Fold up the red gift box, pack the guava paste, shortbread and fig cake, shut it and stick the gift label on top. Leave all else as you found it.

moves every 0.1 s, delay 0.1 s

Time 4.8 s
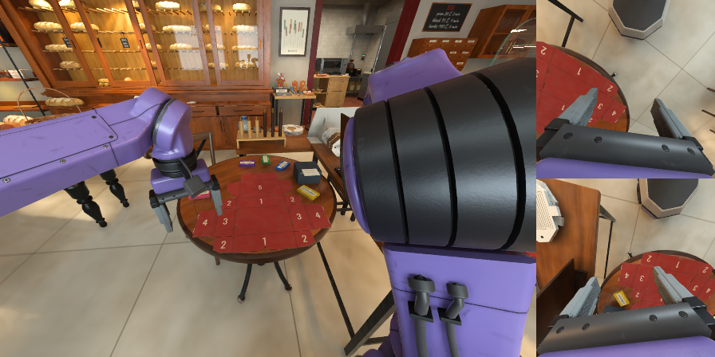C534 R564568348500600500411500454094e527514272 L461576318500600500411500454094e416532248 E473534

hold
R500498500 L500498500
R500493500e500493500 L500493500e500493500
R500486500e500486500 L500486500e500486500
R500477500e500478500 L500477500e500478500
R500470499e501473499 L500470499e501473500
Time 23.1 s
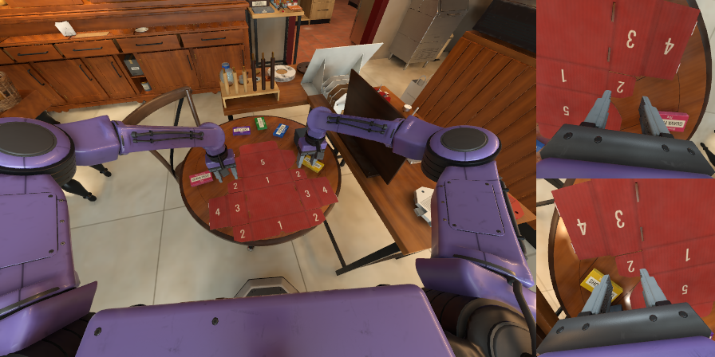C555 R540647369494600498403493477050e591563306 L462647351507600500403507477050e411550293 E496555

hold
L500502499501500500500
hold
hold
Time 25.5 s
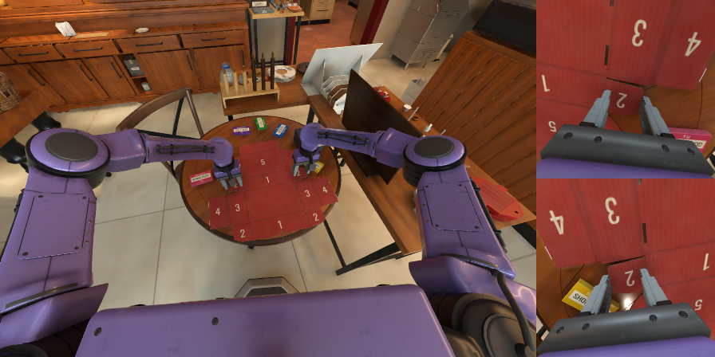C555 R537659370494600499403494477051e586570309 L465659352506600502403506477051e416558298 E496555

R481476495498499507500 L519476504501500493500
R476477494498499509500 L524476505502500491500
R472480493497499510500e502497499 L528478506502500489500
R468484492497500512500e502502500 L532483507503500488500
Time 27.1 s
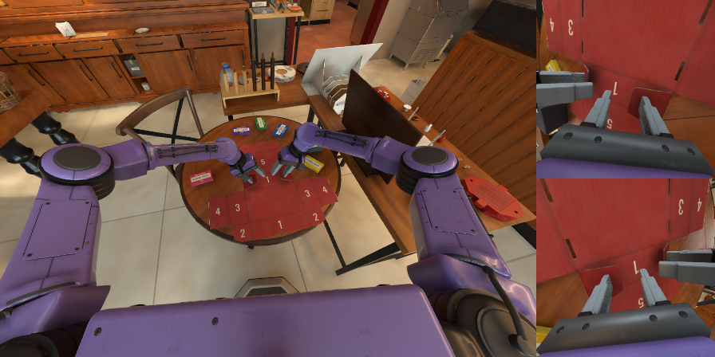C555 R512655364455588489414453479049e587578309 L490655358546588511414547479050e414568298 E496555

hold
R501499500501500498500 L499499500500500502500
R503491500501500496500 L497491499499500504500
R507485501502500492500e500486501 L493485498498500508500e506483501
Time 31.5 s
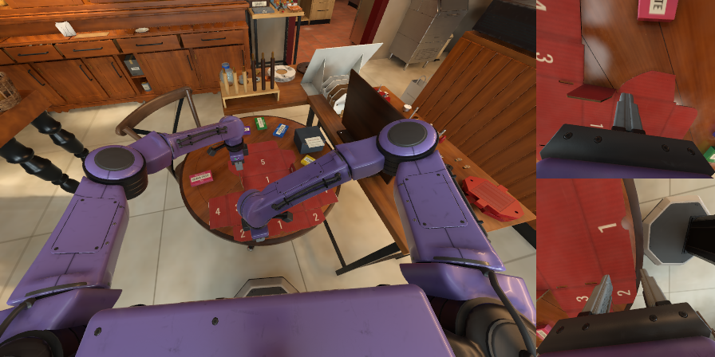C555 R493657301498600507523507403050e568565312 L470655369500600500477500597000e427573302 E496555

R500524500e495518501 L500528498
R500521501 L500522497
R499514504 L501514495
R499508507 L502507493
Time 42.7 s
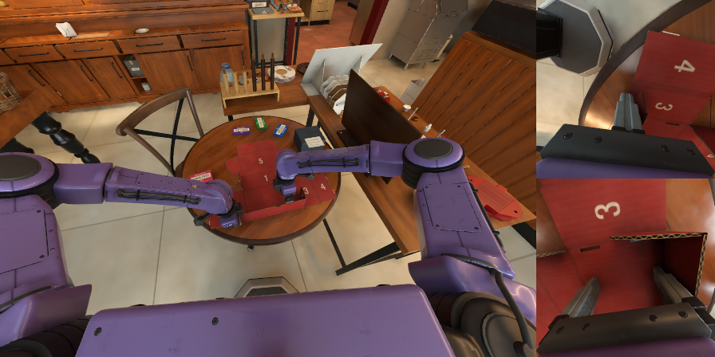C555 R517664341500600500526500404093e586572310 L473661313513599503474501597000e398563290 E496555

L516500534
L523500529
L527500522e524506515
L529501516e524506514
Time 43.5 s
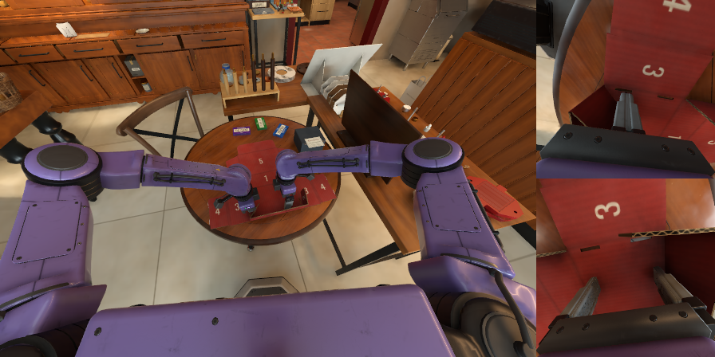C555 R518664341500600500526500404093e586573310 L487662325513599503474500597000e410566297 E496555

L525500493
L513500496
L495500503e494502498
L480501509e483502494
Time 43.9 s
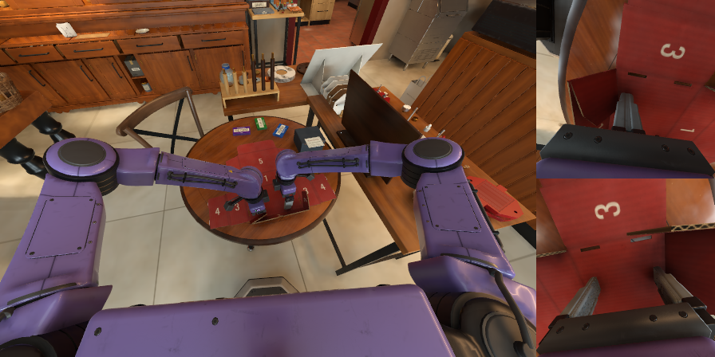C555 R517664341500600500526500404093e586572310 L494662323513599503474500596000e417565300 E496555

L470501509e476502491
L467501506e473500489
L466501501500500500500e471499487
L465499499
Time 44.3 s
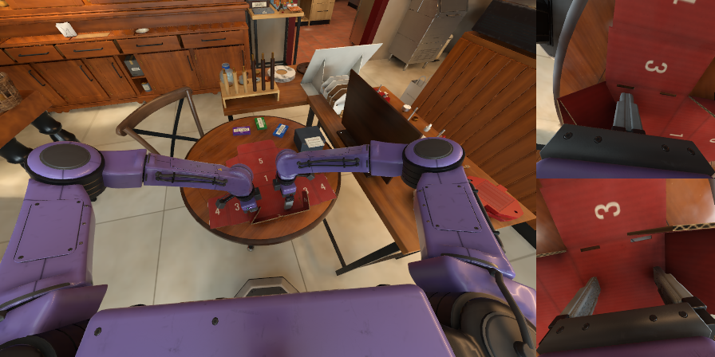C555 R517664341500600500526500404093e586572310 L485661325513599504474500596000e409565297 E496555

L460490509
L455480524
L454476541e474494483
L458479553e485499490
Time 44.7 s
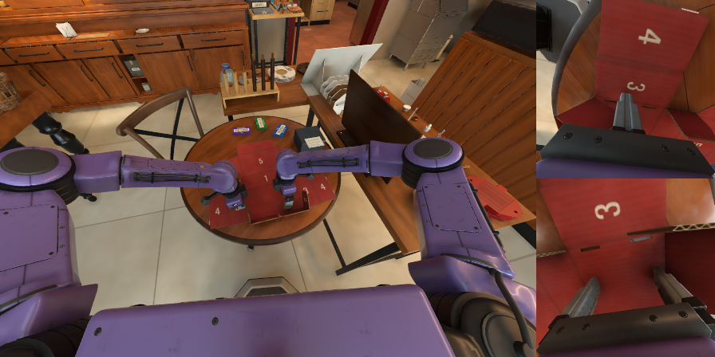C555 R517664341500600500526500404093e586572310 L474658328513599504474500596000e402564293 E496555

L465487564e499506500
L472494571e512511509
L479498573e521517515
L485500570500500501500
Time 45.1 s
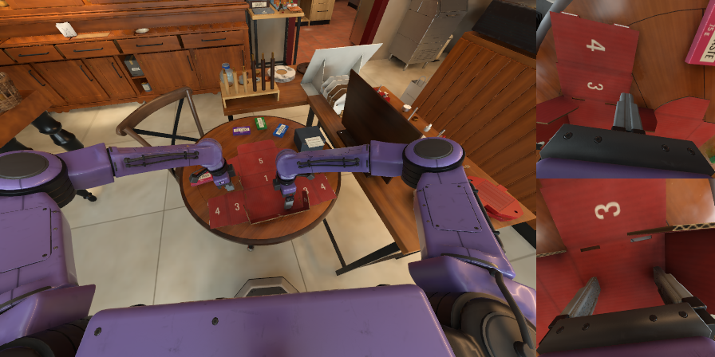C555 R518664341500600500526500404093e586572310 L463653347513599503474500596000e400564291 E496555

L497501558499500504500
L510502544499500507500
L524502530498500510500
L531502520498500511500
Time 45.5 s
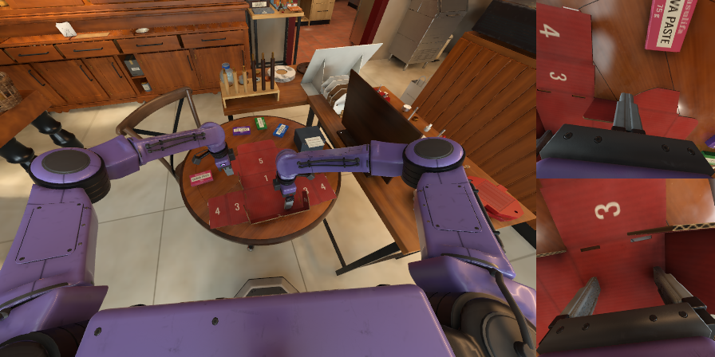C555 R518664341500600500526500404093e586572310 L462653364509600502474501597000e410569297 E496555

L526502512498500509500
hold
L507501503
hold
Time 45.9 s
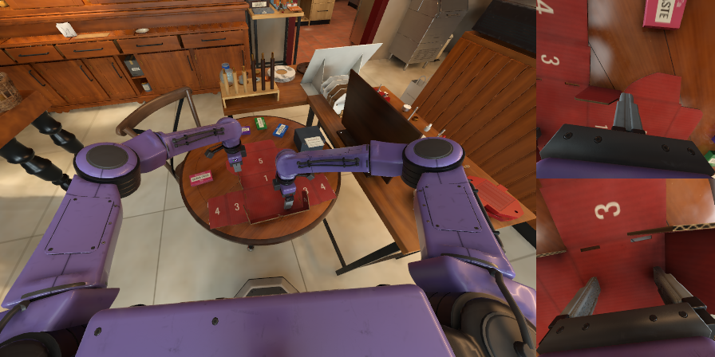C555 R517664341500600500526500404093e586572310 L469653367500600500474500597000e424570302 E496555

hold
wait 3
L500502503
L500503503
hold
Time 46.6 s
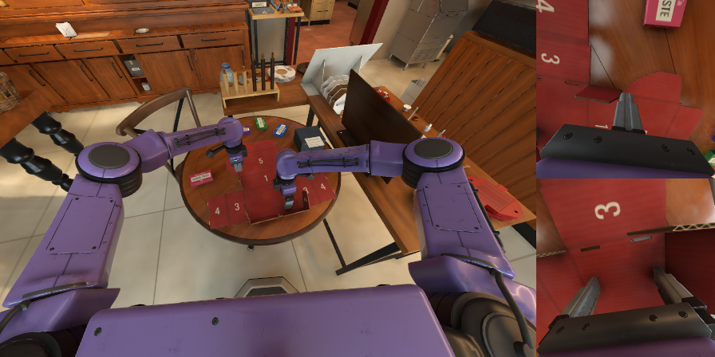C555 R517664341500600500526500404093e586572310 L469653367500600500474500596000e425570303 E496555

L500503503
hold
hold
hold
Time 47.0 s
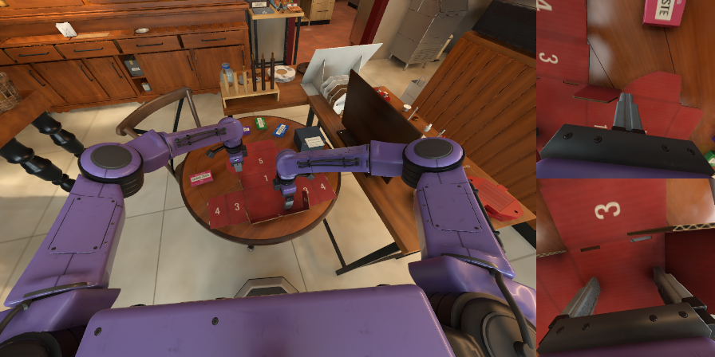C555 R517664341500600500526500404093e586572310 L469653368500600500474500596000e426570303 E496555

L499501498
L498501495
L498499493501500499500
L500497492503500498500
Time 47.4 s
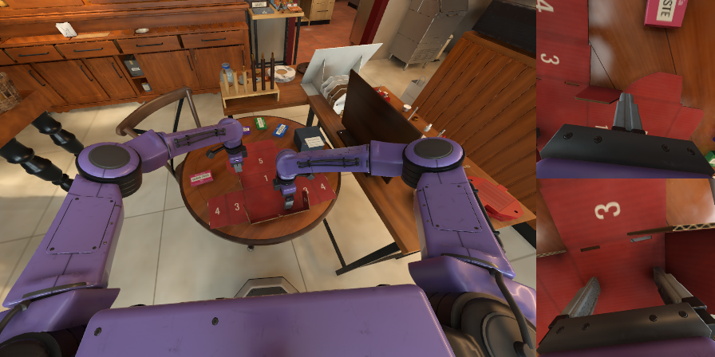C555 R517664341500600500526500404093e586572310 L469653367500600500474500596000e424569302 E496555

L501493491505500497500e477490493
L503491488507500495500
L504489485509501493500
L506488481510501492500
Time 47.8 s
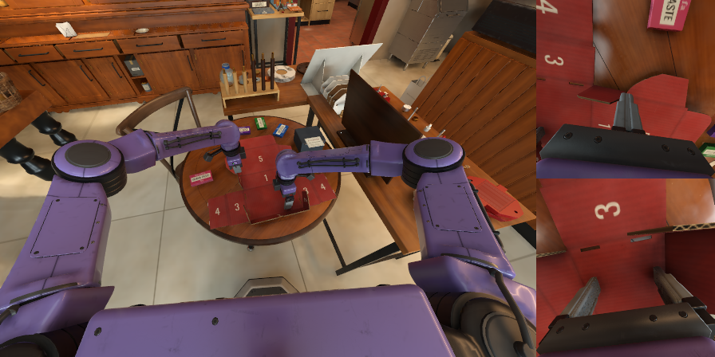C555 R517664340500600500527500404093e586572309 L469650364504600508473493596000e416566300 E496555

L507488477511502490500
L508489474512502490500
L509492471512502492500
L510496470511502495500
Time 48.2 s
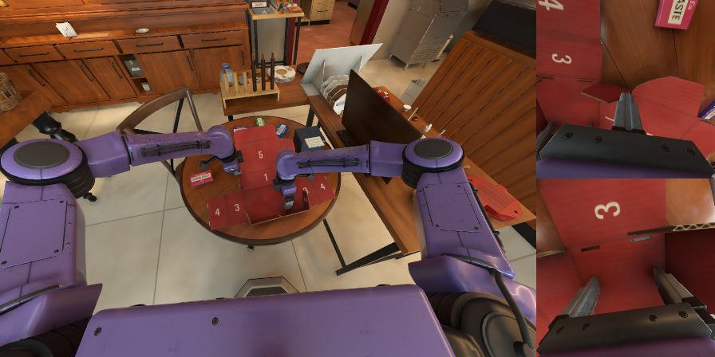C555 R517664341500600500527500404093e586572310 L471646358512597520474483595000e408562296 E496555

L510500470510501498500e485490489
L509504471509501500500e490492492
L508507473508500502500e494494495
L507510475507500502500
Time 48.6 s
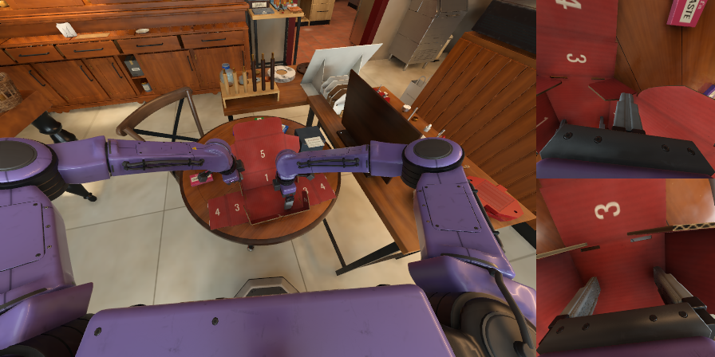C555 R517664341500600500527500404093e586573310 L473644350515593533474472592000e402557292 E496555

L505512480506500502500
R500509500 L504513484505500502500
R499503500
R498497500
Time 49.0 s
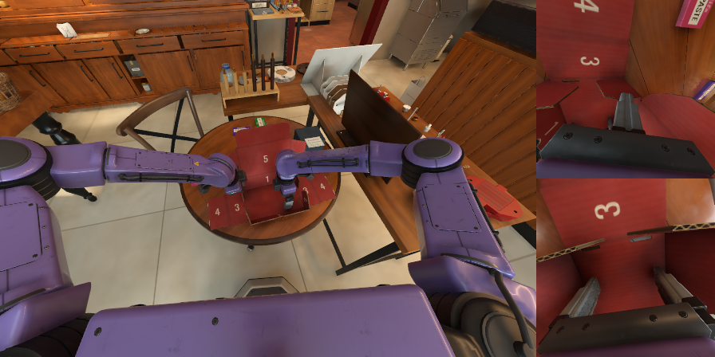C555 R517664341500600500527500404094e586573310 L475646343513591540475464590000e401556291 E496555

R497495500
Re502500500
L498508501
R500499501
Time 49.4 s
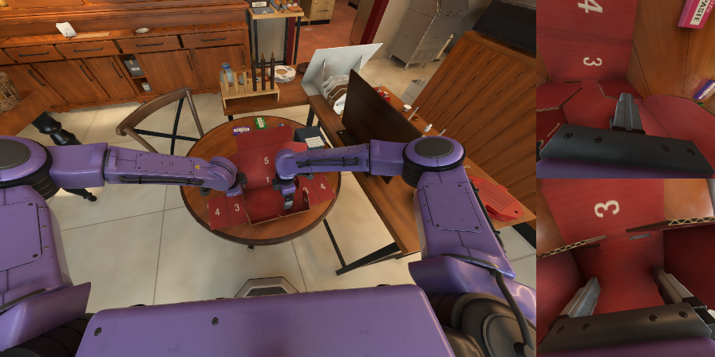C555 R517662340500600500526500404094e586571310 L476646342513591540475464590000e401556290 E496555

hold
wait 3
R500502502
R500502503
hold
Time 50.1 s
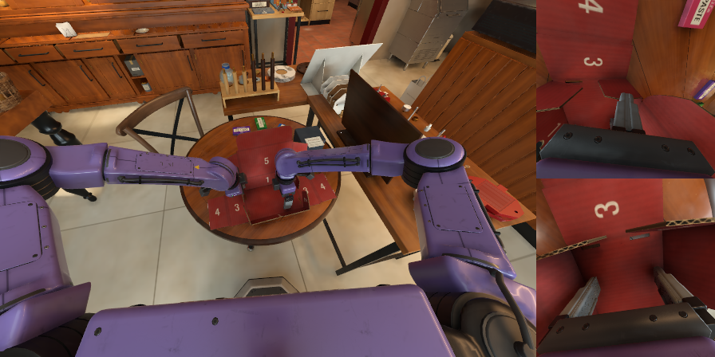C555 R517662340500600500526500404094e586572310 L476646342513591540475464590000e401556290 E496555

hold
hold
R501475499503508502460
R504452497506517503460
R508441496508527506460e531461484 L498507502500500501500
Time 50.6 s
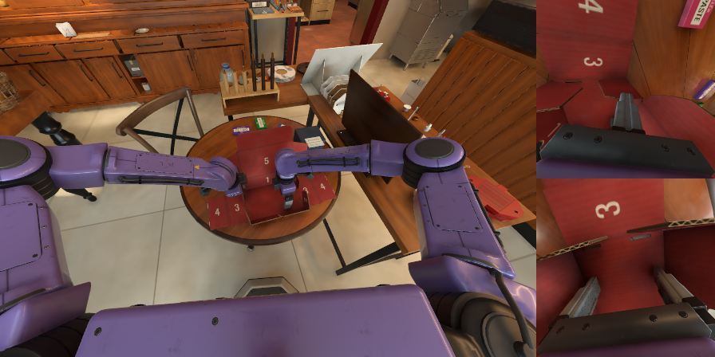C555 R517659340500600502523502403074e588568308 L476646342513591540475464590000e401556290 E496555

R511448495509534510486e535469480
R514464496509539514500e541481476 L499507501501500501500
R516477498510542517500e542490474
R518488499510544519500e540497473 L499508501501500501500
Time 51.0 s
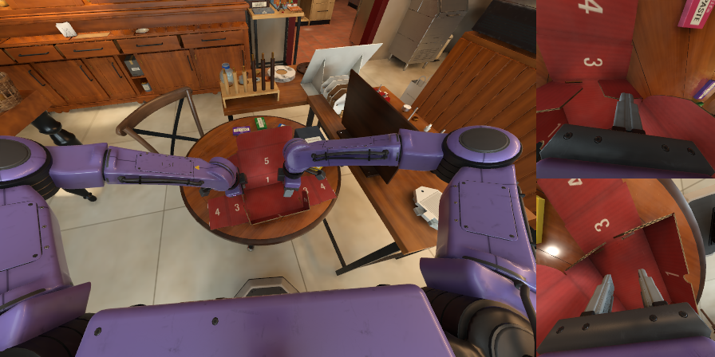C555 R520645339493599512493511401044e597561304 L476646342513591541476463590000e401556290 E496555

R519493500511545520500e539503472
R520495500511545521500e537507471 L499508501501500501500
R520496500511545521500e534511472
R521497501511545521500e530515473 L499507502501500501500
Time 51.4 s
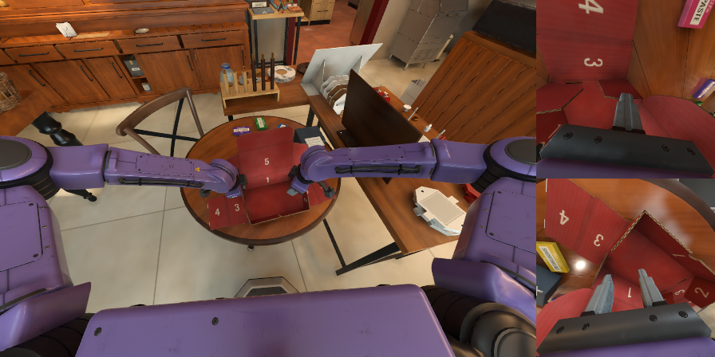C555 R527641338482593532441516421044e612562293 L476646341513590542476462589000e401556291 E496555

R520499501511544521500 L499507502501499501500
R519505503510540519500 L499507502501499501500
R516513504508535517500 L499507502
R510529508506524512500 L498507502501500501500
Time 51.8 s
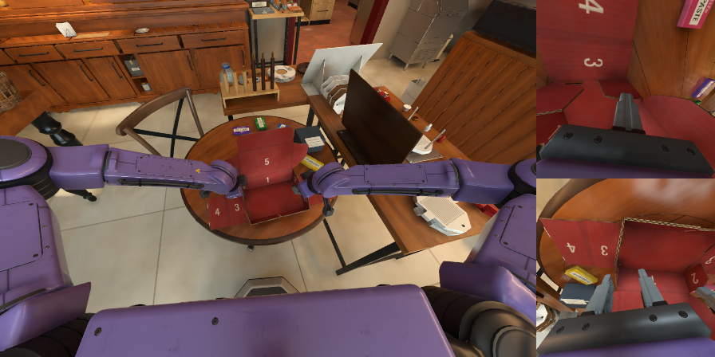C555 R532640338481585549412508452044e618565288 L476646341512589543476461589000e401556291 E496555

R503543512
R498548517503506503500
R495544521504502502500
R492531526
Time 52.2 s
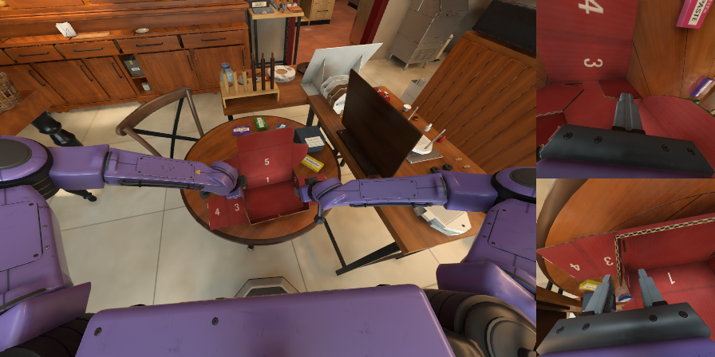C555 R534652342484580557404500472044e615573291 L476646341512589544476459588000e401556290 E496555

R490519530504500501500
R489512532
R490511529
R493511522
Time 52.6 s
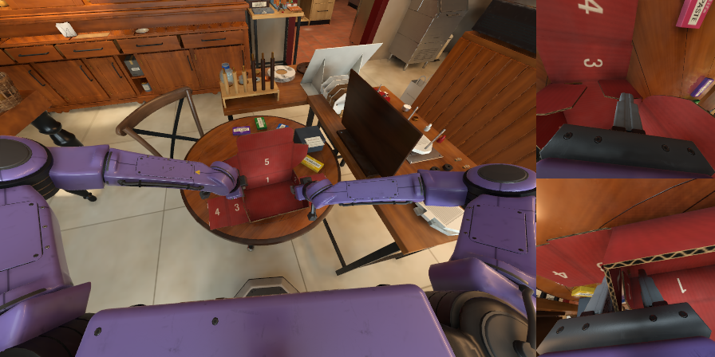C555 R531658351483578560404500472044e610575296 L476646341512589544476459588000e401556291 E496555

L499507503
hold
hold
hold
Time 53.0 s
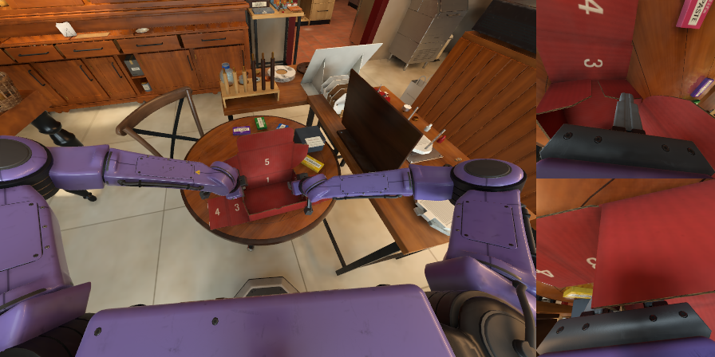C555 R530659355483578560404500472044e608575298 L476646341512589544476459588000e401556291 E496555

R499503501501500500460
R498503500501500500460
R498503500501500500460
R498504499 L498505502
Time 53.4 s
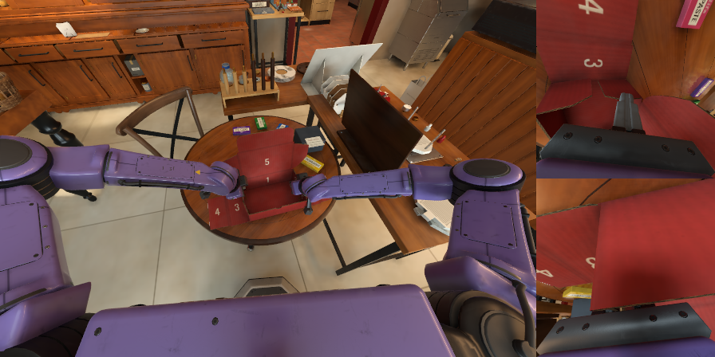C555 R530659355483578560404500473007e608575298 L476646341512589544476459588000e401556291 E496555

L495492497499498499500
L489480491498494497500
L480476487496485492500
L473478485495476488500
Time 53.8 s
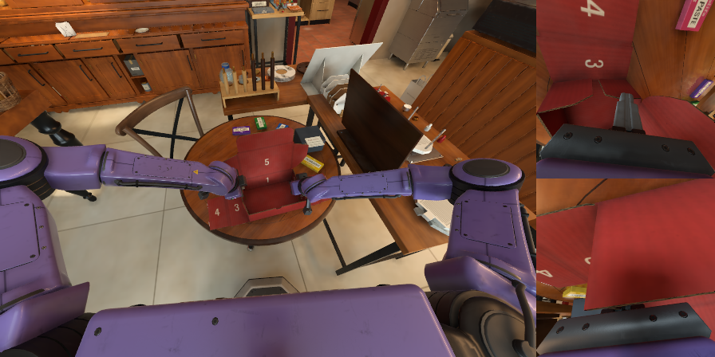C555 R529659354483578560404500473007e608575297 L474643339512589544472461588000e398553287 E496555

L467487485493468484500e464501470
Re501504499 L463493486492464481500
L461497487491462480500
L461498486491461480500
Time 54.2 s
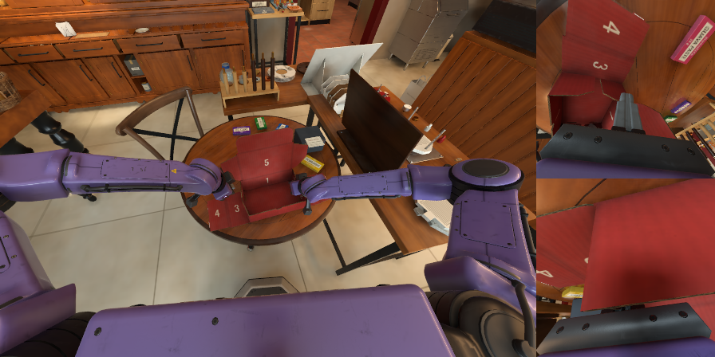C555 R529659354483578560404500473007e608576297 L464639334513590541440474576000e387554277 E496555

L461498486491461480500
L462498486491460480500
L462498487491460479500
L462498487491460479500
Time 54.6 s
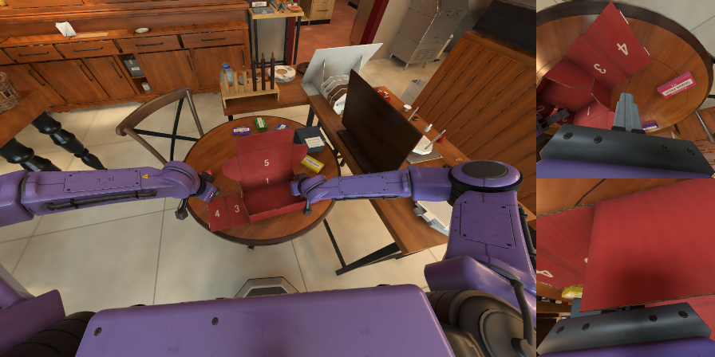C555 R529660354483578561404500473006e608576297 L452638330516591539411496545000e377558264 E496555

L461498487491461479500
L461498487491461480500
L461498487491461480500
R500504500500500500500 L464498488491463481500
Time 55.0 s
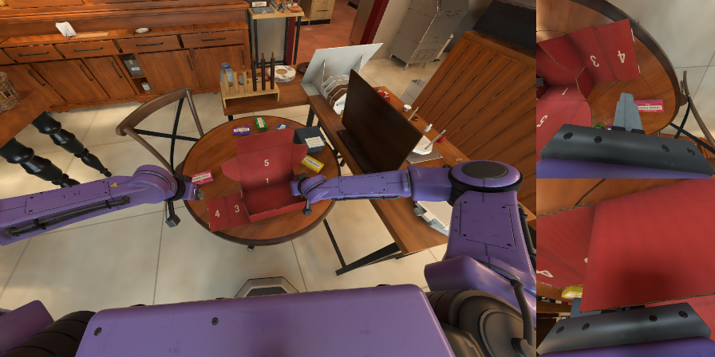C555 R529660354483578561404500473006e608576297 L440637326520590539402520504000e370565247 E496555

L474499491493472486500
L485500495
hold
L498501500499498499500
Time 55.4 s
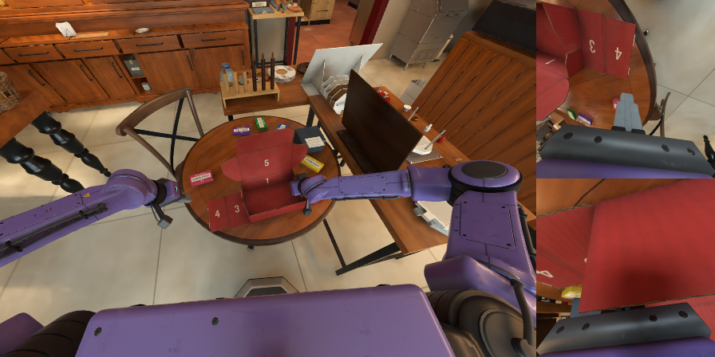C555 R529660354483578561404500473006e608576298 L432637323522589539409534475000e368570238 E496555

hold
hold
R502500500498500506500 L500500499500500500540
R504496501496500513500 L501500498500499500540
